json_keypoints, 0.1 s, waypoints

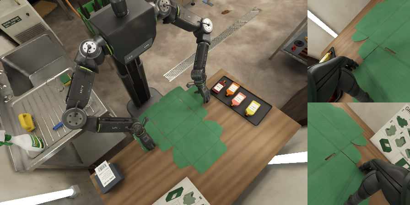R 455 -262 18, -12 0 -99, 99 -3 -12, 81, tips 13 -11 103, 18 89 104, 4 89 105, -11 90 102, -24 88 86. L 470 200 18, -13 2 -99, -99 3 13, 81, tips 13 10 103, 18 -89 104, 3 -89 105, -11 -90 102, -24 -88 86. Base. Camera 664 -282 945, -38 21 -90, 65 75 -10
{"right": {"points": [469.5, -262.2, 136.9, 404.7, -260.2, 24.1, 504.5, -263.5, 11.6], "thumb": [12.6, -10.7, 103.2], "index": [18.2, 88.6, 104.4], "middle": [3.5, 88.7, 105.1], "ring": [-10.5, 89.9, 102.2], "little": [-23.7, 87.9, 85.7]}, "left": {"points": [484.9, 197.5, 136.7, 420.0, 201.1, 24.0, 519.7, 198.0, 11.3], "thumb": [12.6, 10.5, 103.2], "index": [17.6, -88.7, 104.1], "middle": [3.3, -89.4, 104.8], "ring": [-10.5, -90.1, 102.1], "little": [-23.7, -87.9, 85.7]}, "base": [0.0, 0.0, 0.000]}

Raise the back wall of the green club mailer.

{"right": {"points": [469.7, -266.3, 136.1, 403.2, -261.4, 24.4, 502.7, -265.2, 10.2], "thumb": [12.6, -7.7, 104.2], "index": [18.2, 85.6, 105.4], "middle": [3.2, 81.9, 106.5], "ring": [-10.5, 86.9, 102.2], "little": [-23.7, 85.9, 86.8]}, "left": {"points": [485.6, 195.9, 136.9, 419.2, 200.9, 25.1, 518.7, 196.1, 11.1], "thumb": [12.6, 10.4, 103.3], "index": [17.7, -89.0, 104.3], "middle": [3.9, -84.4, 106.0]}, "base": [0.2, -0.2, 0.001]}
